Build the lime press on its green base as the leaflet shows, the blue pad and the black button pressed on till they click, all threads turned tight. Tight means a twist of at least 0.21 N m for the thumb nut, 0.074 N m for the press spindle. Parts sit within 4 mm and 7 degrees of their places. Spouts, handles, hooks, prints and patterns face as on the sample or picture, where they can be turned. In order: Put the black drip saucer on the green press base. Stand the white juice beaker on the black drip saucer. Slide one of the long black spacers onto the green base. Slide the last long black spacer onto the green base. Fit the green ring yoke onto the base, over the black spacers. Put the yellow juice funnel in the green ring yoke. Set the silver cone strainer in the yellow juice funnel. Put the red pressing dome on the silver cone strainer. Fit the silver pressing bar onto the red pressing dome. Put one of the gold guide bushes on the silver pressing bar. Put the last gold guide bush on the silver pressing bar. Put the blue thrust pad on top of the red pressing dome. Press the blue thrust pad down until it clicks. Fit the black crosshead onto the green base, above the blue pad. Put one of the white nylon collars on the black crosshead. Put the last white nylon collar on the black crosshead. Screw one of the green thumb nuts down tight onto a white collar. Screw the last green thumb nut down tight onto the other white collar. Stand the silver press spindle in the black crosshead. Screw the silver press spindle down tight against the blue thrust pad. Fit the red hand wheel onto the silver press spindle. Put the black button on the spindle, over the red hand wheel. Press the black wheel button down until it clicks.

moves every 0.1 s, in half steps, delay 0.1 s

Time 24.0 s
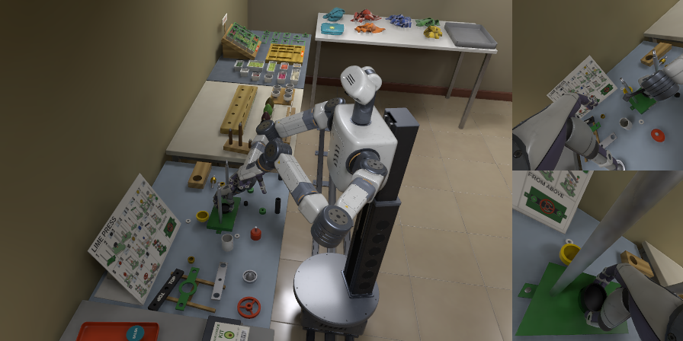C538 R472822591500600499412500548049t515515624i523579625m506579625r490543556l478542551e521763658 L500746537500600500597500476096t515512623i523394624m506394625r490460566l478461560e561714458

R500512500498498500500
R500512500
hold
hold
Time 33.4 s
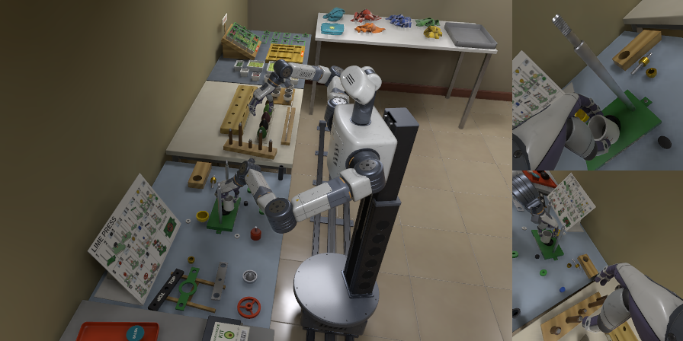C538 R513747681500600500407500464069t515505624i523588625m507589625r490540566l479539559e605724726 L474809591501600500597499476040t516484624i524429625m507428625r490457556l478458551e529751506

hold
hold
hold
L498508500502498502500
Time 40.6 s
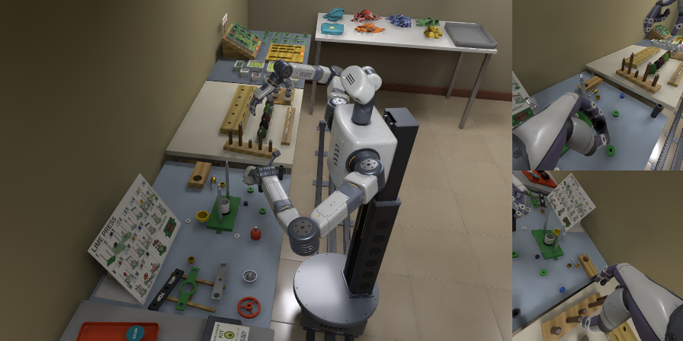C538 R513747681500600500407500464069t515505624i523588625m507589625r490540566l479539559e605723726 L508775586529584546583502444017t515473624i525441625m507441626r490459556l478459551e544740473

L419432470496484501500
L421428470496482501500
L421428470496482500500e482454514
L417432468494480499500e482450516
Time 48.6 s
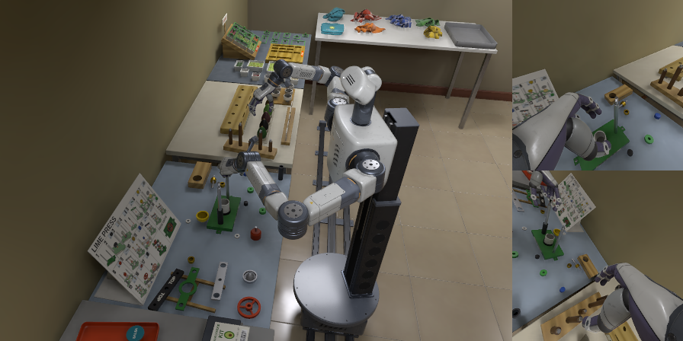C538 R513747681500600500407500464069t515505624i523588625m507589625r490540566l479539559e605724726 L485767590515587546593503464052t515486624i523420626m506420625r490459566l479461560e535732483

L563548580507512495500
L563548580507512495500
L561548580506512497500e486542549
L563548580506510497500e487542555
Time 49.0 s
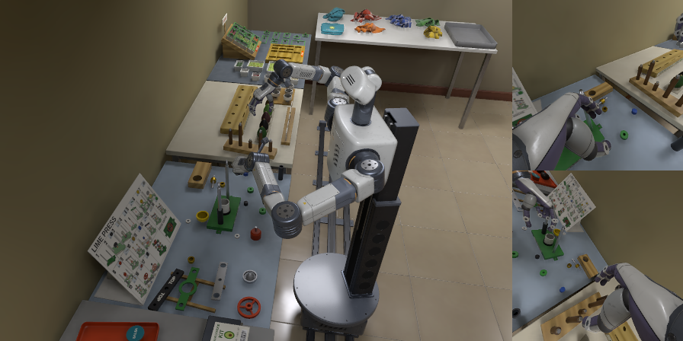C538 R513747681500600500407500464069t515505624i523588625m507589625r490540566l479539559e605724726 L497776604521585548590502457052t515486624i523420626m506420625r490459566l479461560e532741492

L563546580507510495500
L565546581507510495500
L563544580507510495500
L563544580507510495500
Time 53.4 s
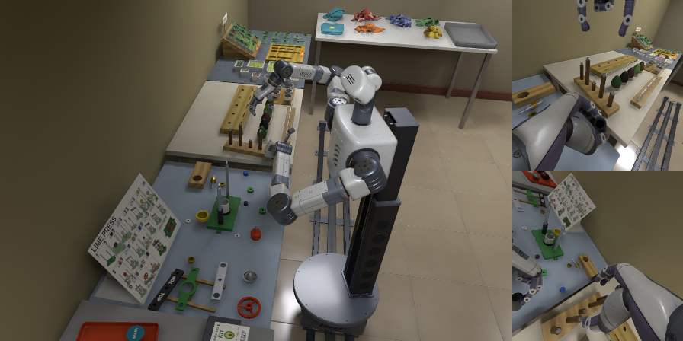C538 R513747681500600500407500464069t515505624i523588625m507589625r490540566l479539559e605723726 L533786651539575554580501440017t515471624i523439626m504438625r490458557l479459552e532765530

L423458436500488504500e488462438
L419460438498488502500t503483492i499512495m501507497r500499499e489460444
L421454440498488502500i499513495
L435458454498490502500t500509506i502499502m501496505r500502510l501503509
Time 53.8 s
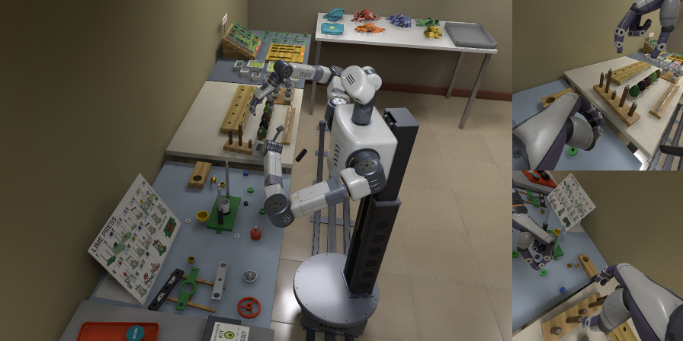C538 R513747681500600500407500464069t515505624i523588625m507589625r490540566l479539559e605723726 L516776639533576557585503447000t516454619i523448623m506450620r490457556l478458551e528755517

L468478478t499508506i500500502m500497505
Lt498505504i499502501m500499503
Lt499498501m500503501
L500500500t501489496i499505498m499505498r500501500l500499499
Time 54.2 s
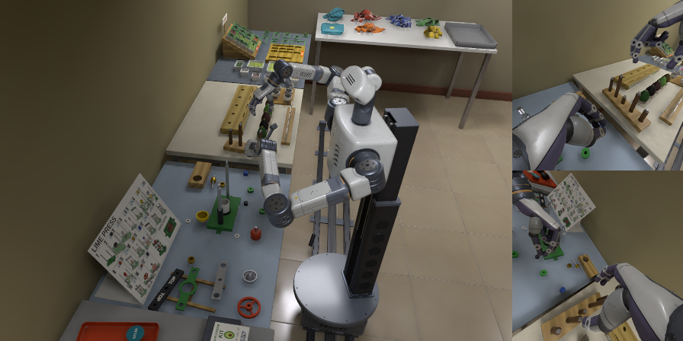C538 R513747681500600500407500464069t515505624i523588625m507589625r490540566l479539559e605723726 L510772634530576557587503450000t515461624i524448625m506447625r490459566l479461560e527751513

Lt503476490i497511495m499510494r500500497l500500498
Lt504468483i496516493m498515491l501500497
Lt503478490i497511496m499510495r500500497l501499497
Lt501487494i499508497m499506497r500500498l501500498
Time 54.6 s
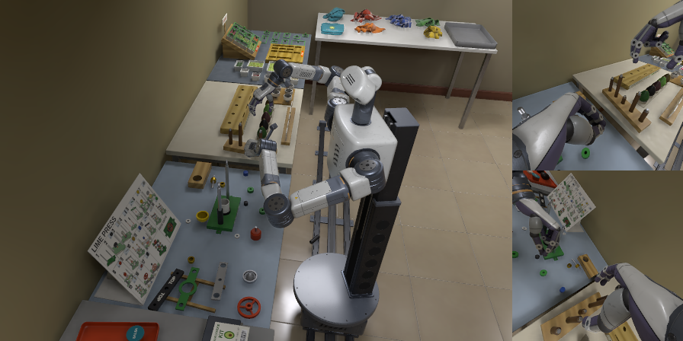C538 R513747681500600500407500464069t515505624i523588625m507589625r490540566l479539559e605723726 L510772634530576557587503450000t515455623i522449625m507451624r490459563l479461557e527751512

L497484494500498502500t501491495i500505497m499502498l500500499
L492460483498496504500t500504499i501494500m500492501r500500501l500500501
L488436470495494507500t500518501i502481502m500482502r500500502l500500502
L487420460495492509500t500521502i502483502m500481502
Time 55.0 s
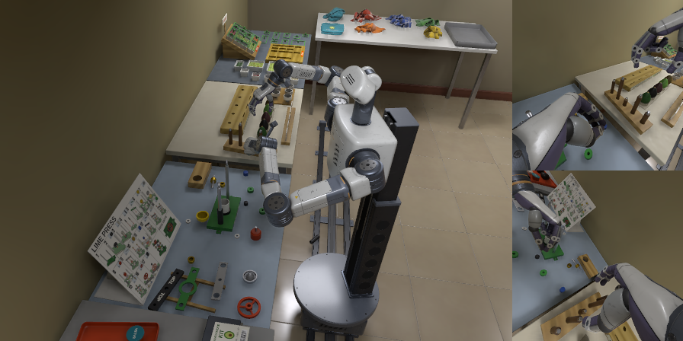C538 R513747681500600500407500464069t515505624i523588625m507589625r490540566l479539559e605723726 L509766632528578557588504452000t515457622i523446625m506447624r490460562l479461556e527749511

L484414454493490511500i500487500r500500502l500500502
L484414450493490511500r500500502l500500502e496434467
L485416446493490511500t500502500r500500502e500432466
L483416443493490511500e504434464
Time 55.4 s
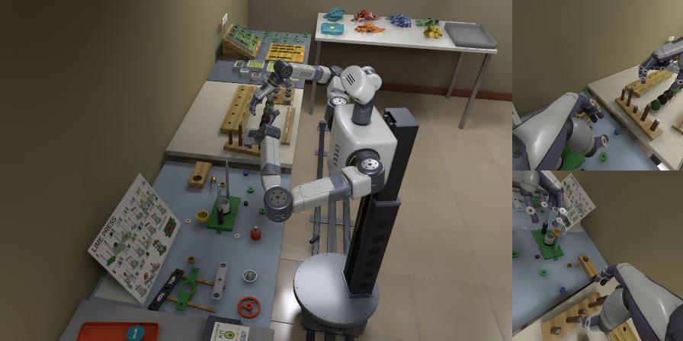C538 R513747681500600500407500464069t515505624i523588625m507589625r490540566l479539559e605723726 L506751623519581555590508457031t515476624i524431626m506430626r490460565l479461559e525737506

L483420439491490511500
L486422438491490511500t500499500i500501499m500501499
L484424436491490511500
L484426434491490511500
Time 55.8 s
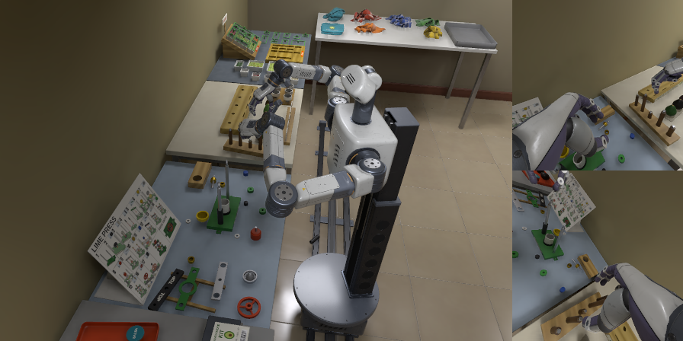C538 R513747681500600500407500464069t515505624i523588625m507589625r490540566l479539559e605723726 L501732609506586550592514464030t515476624i524431625m506430625r490460566l479461560e527724498

L484428432489490511500
L487430430489490511500
L488440438491490509500
L488452448493492507500
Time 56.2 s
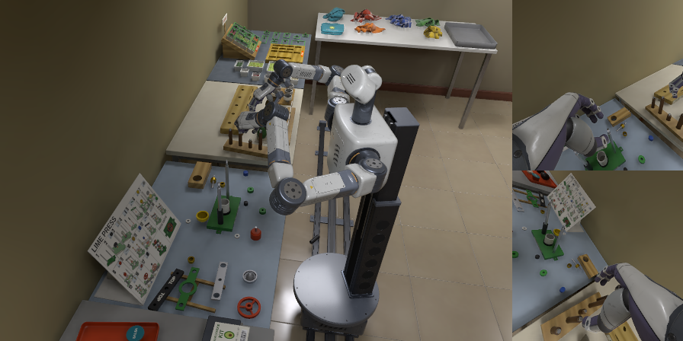C538 R513747681500600500407500464069t515505624i523588625m507589625r490540566l479539559e605723726 L498717594496590544593519470030t515476624i524431625m506431625r490460566l479461560e531714490

L492470467496494503500
L496488485
hold
hold
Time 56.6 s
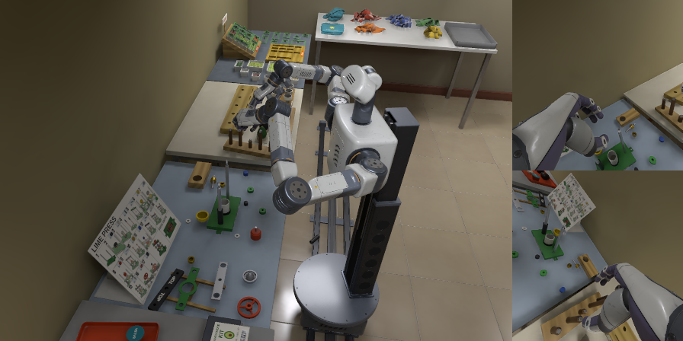C538 R513747681500600500407500464069t515505624i523588625m507589625r490540566l479539559e605723726 L496712588492591541594521473030t515476624i524431625m506431625r490460566l479461560e534710486

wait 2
B500500497
B500500489
B500500478
B500500467
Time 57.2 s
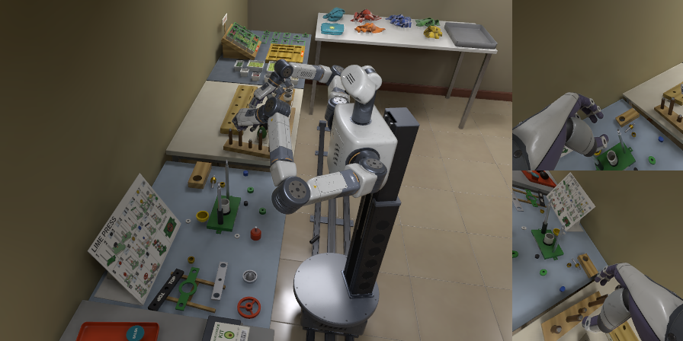C538 R514747681500600500406500465069t515505624i523588625m507589625r490540566l479539559e607723726 L496712589492591541594521472030t515476624i524431625m506431625r490460566l479461560e532710487

B500500456
B500500447
B500500439
B500500432
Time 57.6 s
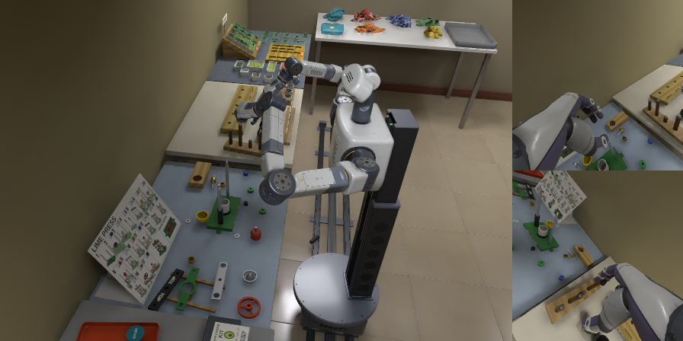C538 R527747694500600500403500477069t515505624i523588625m507589625r490540566l479539559e624723726 L497712604498591542590521460030t515476624i524431625m506431625r490460566l479461560e521710499

B500500427
B500500423
B500500420
B500500420
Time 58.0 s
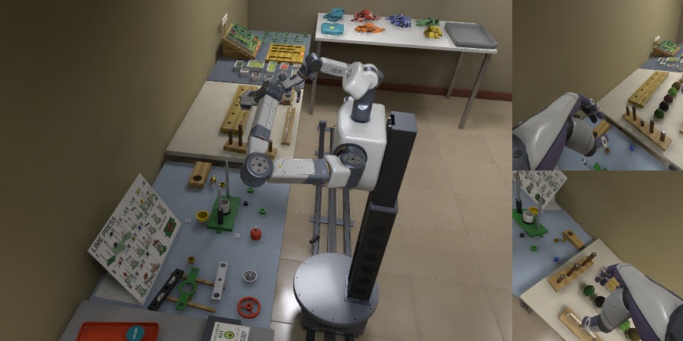C538 R551747711500600500400500499069t515505624i523588625m507589625r490540566l479539559e654723721 L504712629507591542579520442030t515476624i524431625m506431625r490460566l479461560e504710521

B500500419
B500500422
B500500426
B500500433
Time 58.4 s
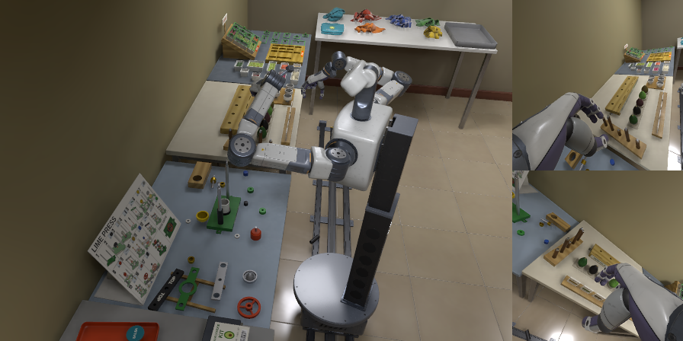C538 R582747723500600500402500522069t515505624i523588625m507589625r490540566l479539559e684723709 L517712655516591539563520425030t515476624i524431625m506431625r490460566l479461560e492710550

B500500440
B500500448
B500500457
B500500467
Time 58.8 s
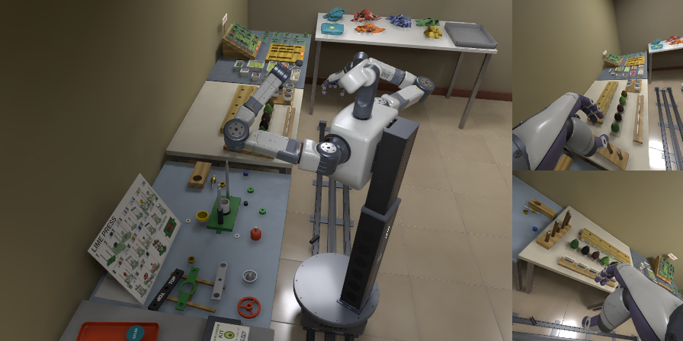C538 R605747727500600500407500538069t515505624i523588625m507589625r490540566l479539559e705723695 L530712671522591535550520416030t515476624i524431625m506431625r490460566l479461560e487710573

B500500478
B500500489
hold
hold
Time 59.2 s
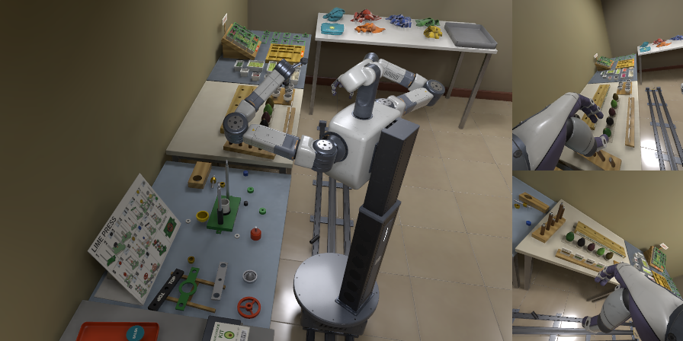C538 R618747727500600500411500546069t515505624i523588625m507589625r490540566l479539559e713723688 L538712678525591533542521412030t515476624i524431625m506431625r490460566l479461560e486710583

hold
hold
hold
R470508498500502500500t500505500i500495500m500495500 L490476485500498504500
